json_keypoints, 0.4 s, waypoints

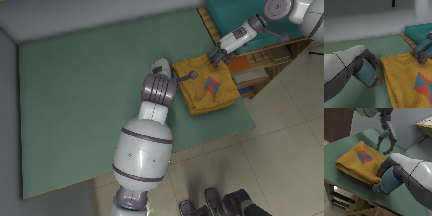R 613 -165 71, 0 9 -100, 7 99 9, 30, tips 22 33 153, 30 83 155, 6 83 154. L 598 57 75, 1 -43 -90, -100 -9 3, 38, tips 22 -29 153, 30 -87 155, 6 -87 155. Base. Camera 259 241 721, 35 -15 -93, -34 -94 2
{"right": {"points": [613.4, -175.6, 190.8, 611.2, -189.8, 69.1, 614.5, -140.2, 73.5], "thumb": [21.5, 32.8, 153.2], "index": [29.9, 83.1, 154.6], "middle": [5.8, 83.1, 154.2]}, "left": {"points": [596.6, 108.1, 183.6, 569.4, 54.0, 76.0, 627.1, 59.3, 74.4], "thumb": [21.6, -28.6, 153.5], "index": [30.0, -87.1, 154.6], "middle": [5.8, -87.0, 154.8]}, "base": [0.0, 0.0, 0.000]}

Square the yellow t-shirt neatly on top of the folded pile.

{"right": {"points": [613.5, -178.9, 215.4, 611.4, -193.0, 93.7, 614.6, -143.6, 98.0], "thumb": [21.3, 32.4, 153.5], "index": [29.8, 83.5, 154.4], "middle": [5.8, 83.3, 154.0]}, "left": {"points": [596.5, 108.0, 183.7, 569.3, 54.0, 76.1, 627.2, 59.3, 74.5], "thumb": [21.6, -28.2, 153.7], "index": [30.0, -87.0, 154.6], "middle": [5.8, -86.9, 154.8]}, "base": [0.1, -0.1, 0.000]}
